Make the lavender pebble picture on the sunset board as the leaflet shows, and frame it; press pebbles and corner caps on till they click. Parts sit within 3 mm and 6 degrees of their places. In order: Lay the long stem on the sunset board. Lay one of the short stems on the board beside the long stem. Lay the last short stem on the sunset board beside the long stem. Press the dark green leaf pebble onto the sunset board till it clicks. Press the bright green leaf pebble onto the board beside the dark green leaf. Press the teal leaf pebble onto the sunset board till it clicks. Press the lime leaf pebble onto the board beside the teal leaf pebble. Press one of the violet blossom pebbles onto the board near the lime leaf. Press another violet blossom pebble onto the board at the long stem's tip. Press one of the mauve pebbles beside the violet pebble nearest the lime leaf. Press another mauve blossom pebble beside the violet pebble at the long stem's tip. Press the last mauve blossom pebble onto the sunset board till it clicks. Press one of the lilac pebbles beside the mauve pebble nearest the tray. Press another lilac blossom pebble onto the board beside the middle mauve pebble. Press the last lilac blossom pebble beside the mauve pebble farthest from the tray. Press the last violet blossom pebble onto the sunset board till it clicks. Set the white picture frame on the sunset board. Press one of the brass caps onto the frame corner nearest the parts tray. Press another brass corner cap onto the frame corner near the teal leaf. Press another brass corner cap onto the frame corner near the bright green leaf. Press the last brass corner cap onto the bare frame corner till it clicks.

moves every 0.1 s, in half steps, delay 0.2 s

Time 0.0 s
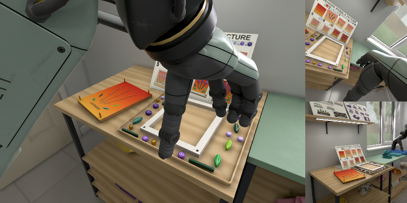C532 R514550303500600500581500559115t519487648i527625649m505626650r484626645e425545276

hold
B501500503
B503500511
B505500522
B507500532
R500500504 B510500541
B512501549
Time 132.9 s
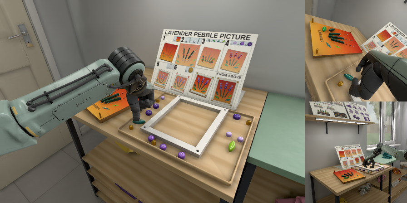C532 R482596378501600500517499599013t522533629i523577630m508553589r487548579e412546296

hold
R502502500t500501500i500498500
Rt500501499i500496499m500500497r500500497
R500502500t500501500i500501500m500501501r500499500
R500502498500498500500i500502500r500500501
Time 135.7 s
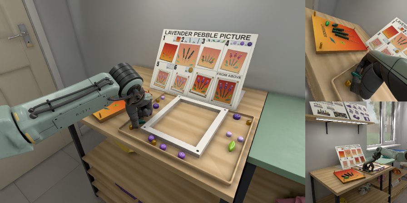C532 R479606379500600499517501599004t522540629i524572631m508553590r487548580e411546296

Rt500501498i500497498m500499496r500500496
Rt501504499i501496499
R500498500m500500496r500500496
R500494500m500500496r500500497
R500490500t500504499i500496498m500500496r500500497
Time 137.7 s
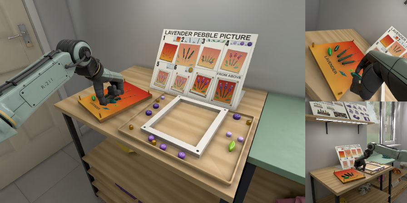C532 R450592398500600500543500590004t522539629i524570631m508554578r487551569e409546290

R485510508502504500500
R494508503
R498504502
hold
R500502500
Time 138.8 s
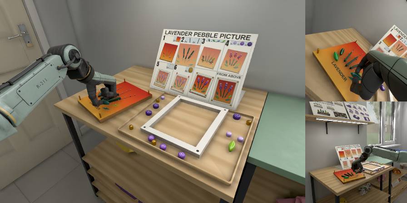C532 R444596402500600500548500587004t522539629i524570631m508554578r487551569e410546291

R500518498
R500516500
R500514500
R500508500
hold
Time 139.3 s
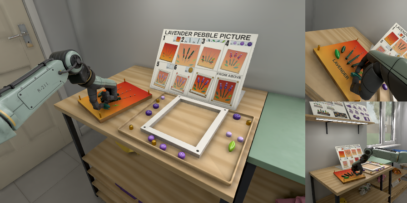C532 R444601402500600500548500587004t522539629i524570631m508554578r487551569e409546290

hold
R500504500t500506498i501495498r500500501
R500508500t501509496i502492496
R500514500t501511495i502489494m500500499r500501500
R500522500r500501499
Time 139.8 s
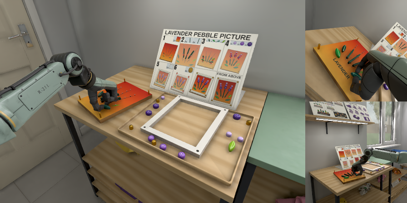C532 R444602402500600500548500587004t522539629i524571631m508554578r487551569e409546290

R500526500m500500498r500501498
R500528498
Ri502490496
R500520498
R500510498
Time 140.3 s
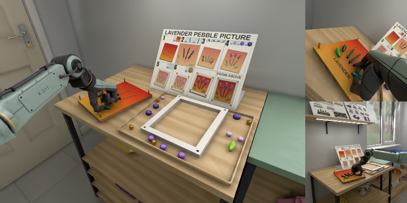C532 R444603402500600501549499587005t522538628i524570629m508554576r487552568e409546290

R500500498
R500494498
R500492500
R500492500
hold
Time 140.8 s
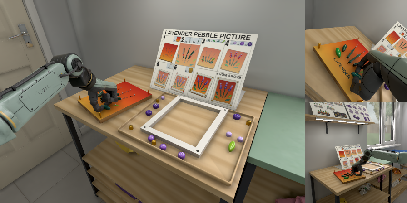C532 R443602402500600500548500587004t522539629i525570631m508554576r487552568e409546290

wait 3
R500496500t501505498i501494497
R500498500t500500499i500499500
Rt500499500i500501500
R500500500t500499500
Rt500499500i500502500
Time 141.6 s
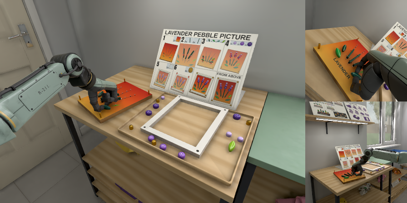C532 R444602402500600500548500587004t522539629i525570632m508554576r487552568e409546290

Rt500498500i500502500
R500498500t500495501i499505500
R500494500t500495500
R500486500502500500500t500499500i499504500m500499506r500498505
R500480498t501502499i500501499m500499507r500497508
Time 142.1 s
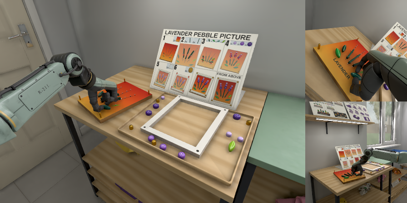C532 R444601402500600500548500587012t522534629i524575632m508554576r487552568e409546290

R507470493502504498500m500500507r500497508
R519464488502510498500t500501500i500500499m500500507r500499506
R541466476502518498500t500501500m500500506r500500504
R560474464504528496500
R577482454505536494500m499500502
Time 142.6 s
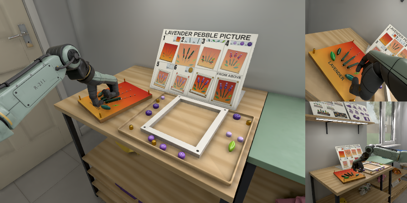C532 R448593399501600503555497583010t522536629i524576630m508552587r487548578e409546288

R588488449505540494500r500500501
R590492447505542492500m500500501
R590494447505544492500
R590494449503544492500
R590494449501542490500
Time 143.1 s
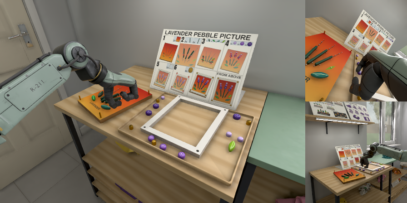C532 R472589385507600507582490556009t522536629i524577630m508552589r487549580e405546285

R592496450501542490500
R592498448501542490500
R590500447501542490500
R592502450501544490500
R592502452499544490500
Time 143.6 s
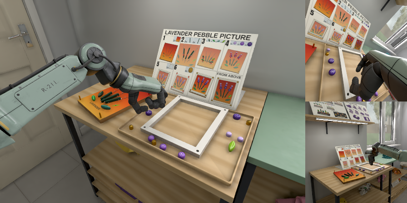C532 R498588371516599504597483520009t522536629i524577630m508552590r487549580e407546291

R592504452499542492500
R592506450499542494500
R594506450496544496500
R594506450496544498500
R592508452498542500500
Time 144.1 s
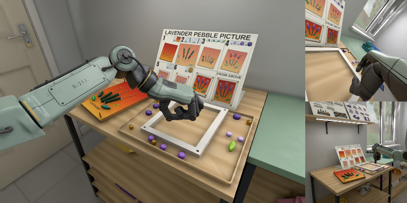C532 R524590356522598496595478479009t522536629i524577630m508552590r487549580e418546302

R587512455498540500500
R581516459498536498500
R564522465498530498500
R545526475498522498500
R528522485500512498500
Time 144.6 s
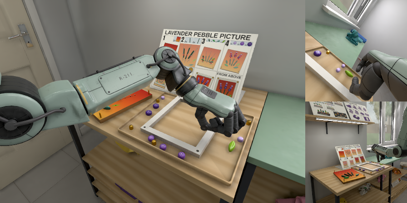C532 R546594343519598488582478448009t522536629i524577630m508552590r487549580e437541313

R515518494500506500500
R506514499
R502508500
R500504500
R500502500
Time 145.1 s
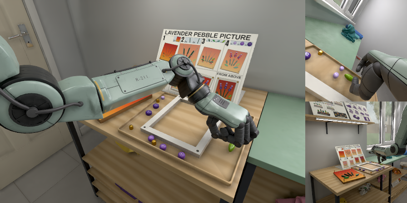C532 R550599341518598487579478442009t522536629i524577630m508552590r487549580e442539316

hold
hold
R507504507500504500500
R513506513500506500500
R511510513498504500500
R505516509
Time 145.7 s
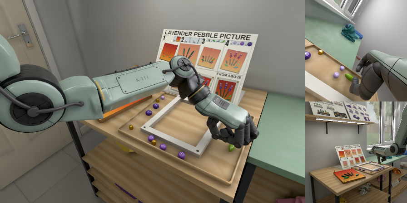C532 R551600342518597487578478441009t522536629i524577630m508552590r487549580e445538318

R502520504500502498500
R500520500
R500516498
R500510500
R500506500
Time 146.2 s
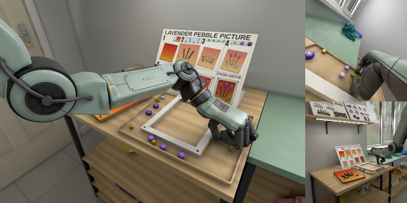C532 R552604344518597486576477440009t522536629i524577630m508552590r487549580e447537320

hold
hold
Rt500501500i500498500
R500500500t500504500i500495500
hold
Ri501495500
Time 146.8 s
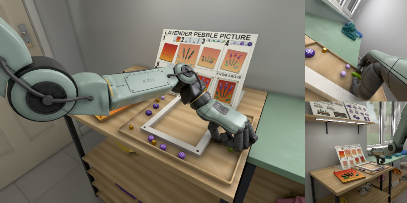C532 R553605344518597486576477440009t522536629i524576630m508552590r487549580e447537320

Ri501495500
Rt500497500i500499500
Rt500500499i500498498m500500498r500500498
Ri500498498m500499496r500500496
Rt500504499i500496499
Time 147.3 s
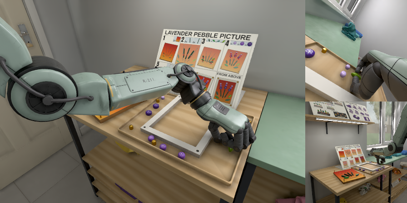C532 R553605343518597486576477440004t522539629i524571631m508552590r487549580e447537320

R500496500m500500496r500500496
R500492500i501496499m500500496r500500497
R500488500t501505498i501496498m500500496r500500497
R500482500m500500496r500501497
R498472502500498502500m500500497r500501497
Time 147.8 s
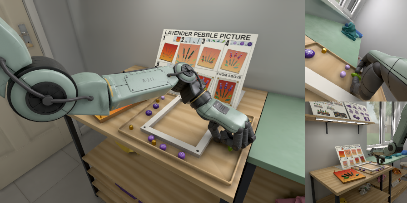C532 R553604344518597486576477440004t522538629i524570631m508552583r487549574e447537319

R494464503500496502500
R483460510500488500500m500501498r500501498
R468458519500480500500
R451466529500468500500
R438478537500458500500
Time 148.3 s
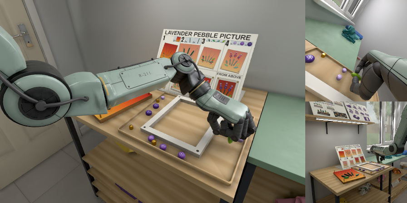C532 R550595345519597487580477445004t522538629i525570631m508553579r487550570e440540316

R425488544500450500500
R418492549500446500500
R416492549500444500500
R416494549502442500500
R416496551502442500500
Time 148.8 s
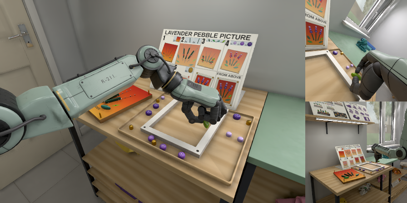C532 R533590356522597495595477480004t522538629i525570631m508553578r487550569e424545306

R416496551502444500500
R416498551502444502500
R418500551502442502500
R418502551502442502500
R418502551502444502500
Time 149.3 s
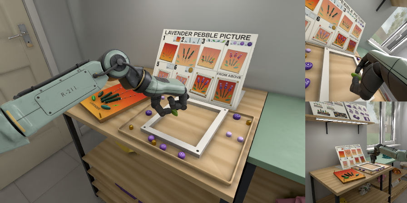C532 R507588372522597508590477537004t523538629i525570631m508553578r487550569e407546291

R418504551502444502500
R418506551502442502500
R418506551502442502500
R420506552502444502500
R420508554502444502500
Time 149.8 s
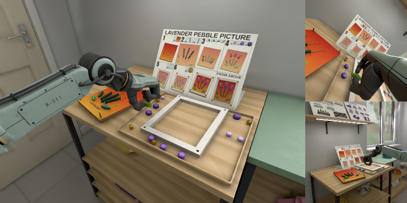C532 R484589387514597517558478579004t523538629i525570631m508553578r487550569e404546287

R420510554502442504500
R426512548502446504500
R433512543502454502500
R444514534502462502500
R459514528502470504500
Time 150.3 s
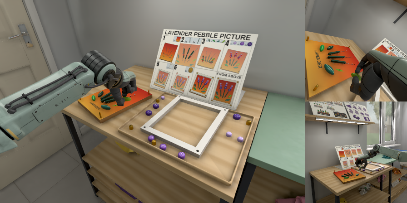C532 R464591400505597522515478596004t523538629i525570631m508553578r487550569e407546291

R472512521500478504500
R482510514500486502500
R489510507
R494506503502496502500
hold
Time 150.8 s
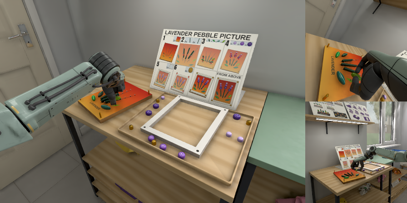C532 R453594406498597522490478597004t523538629i525570631m508553578r487550569e411546296

R500502500
hold
hold
hold
R502506500
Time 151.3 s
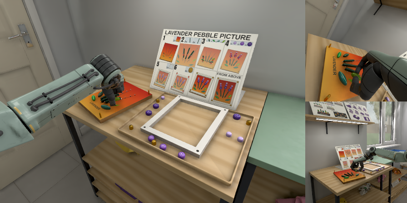C532 R452595407497597523489477597004t523538629i525570631m508553578r487550569e411546296

R504512498498500498500
R502516498
R500518500
R500518500
R500514500
